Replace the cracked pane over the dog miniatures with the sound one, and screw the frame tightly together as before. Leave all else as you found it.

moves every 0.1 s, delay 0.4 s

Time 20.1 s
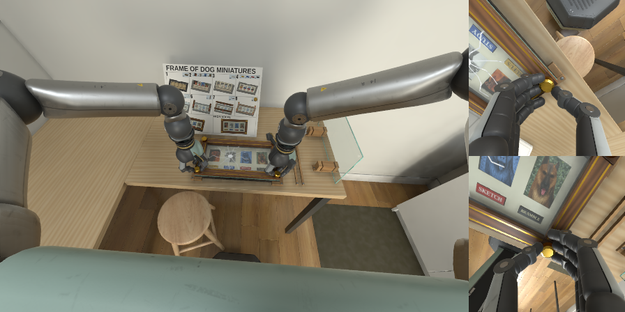C555 R542648337502600502586497551014t500485644i523510645m500516646r477514646e594532308 L461648340502600502427503432015t500516644i523488645m500483647r477491644e398550313 E504554

R501499498500501500500t500502500i500501500m500498500r500499500 L503499499501502499500t500497499i500501500m500502499
Rt500499500m500500499r500501500 Lt500501500i500499500m500499500
R501499499500502500500m500501500 L503499499500502500500r500499500
R501499499500504500500t500499500i500501500r500501500 L503499499500504500500i500499500m500499500r500498500
R501499498500509500500m500501500r500501500 L503499500500510500500t500500499i500498500m500499500r500498500
R502498498500517500500t500497500i500503500m500503500r500503500 L503498500501518500500t500502500i500497500m500497500r500496500
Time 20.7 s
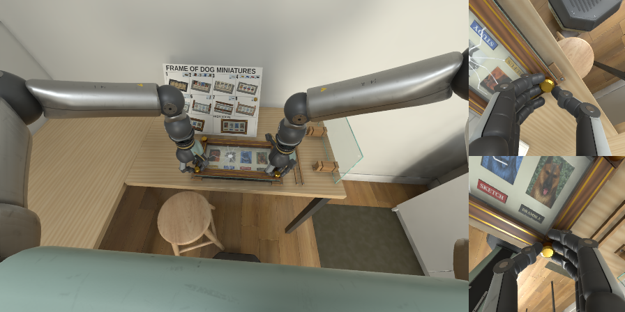C555 R542648337502600502585497552015t500484644i523511645m500517647r477514646e594532308 L461648340502600502428503431016t500517644i523487645m500483647r477491644e397550313 E504554

R503498497499533500500t500492500i500509501m500507500r500508500 L504498500501533500500t500507500i500492501m500494500r500490501e504492503
R503498496499547500500t500491499i500510501m500507499e508513499 L504497500500547500500t500507500i500492501m500495500r500489502
R502498496500552499500t500494500i500509501m500505500 L504498501500553500500t500507500
R501499496499553499500t500498500i500505501m500501500r500503500 L503500500500553500500t500502500i500496501r500495501e506493503
R498498497499553500500m500499500 L503498499501553500500
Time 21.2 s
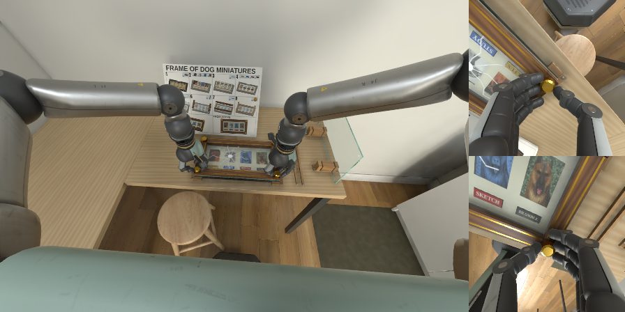C555 R542647337503600502592497539020t500482645i523512645m500520647r477516646e595533308 L462648341502600502418503443022t500520645i523485645m500481647r477489644e398550313 E504554

R497499496499554500500e501511501 L503499497500554500500r500498500
R496499498500554499500i500501500m500499500 L504499497500554500500
R496500500500553499500 L503499497500553500500
R497500502499553500500 L502500496500553500500e511491504
R498499503499553500500 L501499496501554500500e510489503
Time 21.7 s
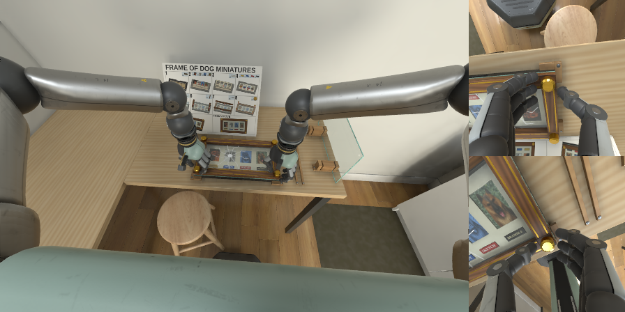C555 R542646335502600498585497447033t500474644i523523646m500525646r477524646e599539307 L464646341503600499406503534033t500527645i523477647m500476647r477478646e401544315 E504554

R500499503499553499500 L501499496500553500500e510489503
R501499503499553499500e500500500 L501499495500553500500e510490503
R502499503500553500500e502497499 L500499496500554500500e508489502
R503499503500554500500 L498499496500554500500e507488501
R504500502499554500500 L498499496500553500500e507490501
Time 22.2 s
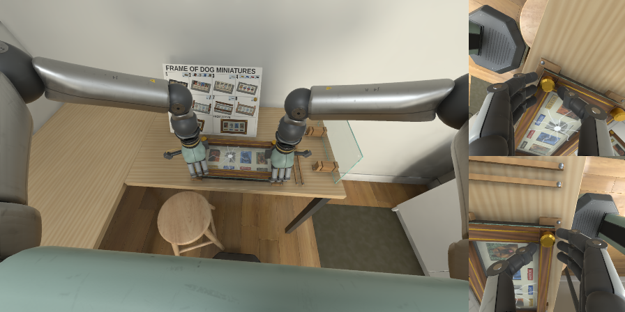C555 R540647335500600497499497400032t500475644i523524646m500524646r477524646e600546307 L465647340501600497480503598033t500526645i523477647m500476647r477476646e405539316 E504554

R505499502499554500500e504501498 L498499496500553500500e500498500
R505499500499553499500e503498498 L497499497500553500500e499501500
R504499499499553499500e505503498 L496500497500554500500
R504499498500554500500e507509496 L497499499501554499500e497501499
R505499498500553500500e507509496 L497499499500553499500
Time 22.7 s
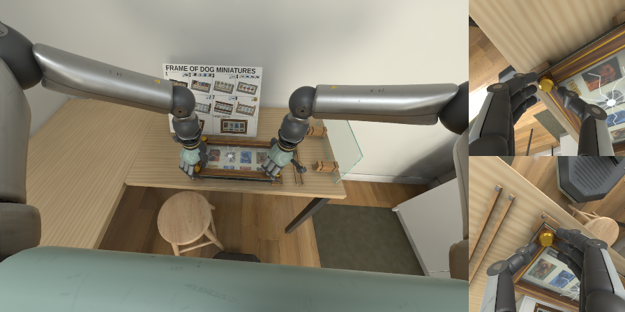C555 R542647338497600498415497448032t500475644i523524646m500524646r477524646e603549306 L464647338497600497573504568033t500526645i523477647m500476647r477476646e410533317 E504554

R504500496499553500500e503501498 L496501499500553500500e495507499
R503500496499554500500e501498499 L497501501501554500500e495505499
R502501495499554499500e500504500 L497501501500554500500
R502501495499550499500e500508500 L497500502500549500500
R501500496500531500500 L498500500500531500500
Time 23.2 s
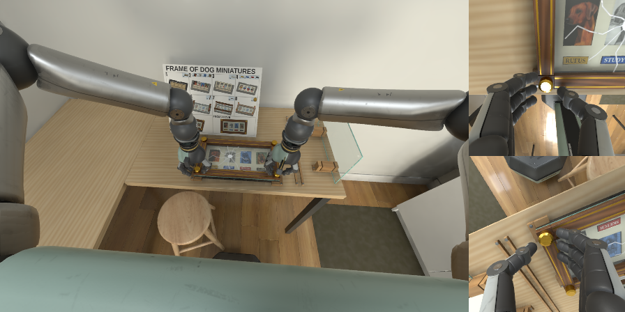C555 R544647338497600501411497545032t500475644i523524646m500524646r477524646e606550304 L463647337497600500597503474033t500526645i523477647m500476647r477476646e408533317 E504554

R501500498500511500500 L500499500501511500500
R500500499
L500499499500500500500
hold
hold
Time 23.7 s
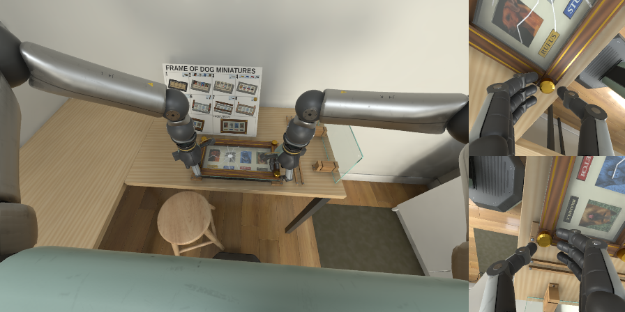C555 R545648336499600502477497597032t500475644i523524646m500524646r477524646e608552303 L461648338498600503542503409033t500526645i523477647m500476647r477476646e407532316 E504554

Rt500502500i500497500m500497500r500497500 Lt500497500i500504500m500504500r500503500
R500499499501499500500t500506500i500495500m500494500r500494500 L500500499500499500500t500493500i500505500m500506500r500504500
Rt500509500m500496500r500496500 Lt500490500i500505500r500504500
R500499499500499500500t500504500i500495500m500496500r500496500 L500499499500498500500t500495500i500505500m500506500r500504500
R500499499500498500500t500504500i500495500m500496500r500496500 Lt500495500i500505500m500505500r500504500
R500499500500496500500t500498500m500496500r500496500 L500499499500497500500t500501500m500501499r500504500
R500499500500491500500t500501500i500501500m500501500r500501500 L500499498500491500500t500498499i500501500m500503499r500499500
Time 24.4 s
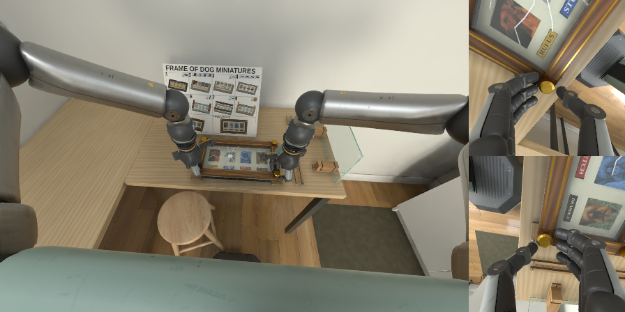C555 R545648336499600503478497598028t500476644i523522646m500522646r477522646e607552303 L461648338498600503541503409028t500524645i523479647m500479647r477478646e407532316 E504554

R499499501500483500500t500504499i500500499m500500499r500500499 L501499498500482500500t500493497i500502499m500505498r500501499
R498499502500467500500t500510497i500496499m500497499r500497499 L502499497500467500500t500489496i500504498m500508498r500503499
R498499502501454501500t500512496i500494499m500495499r500495499e497492502 L503499497500454500500t500489496i500504498m500509497r500504498
R497500503501448501500i500495499 L503499498500448500500i500504499m500510497r500504499
R495500503501447500500t500510496i500495498m500496499r500496499 L504499499500447500500
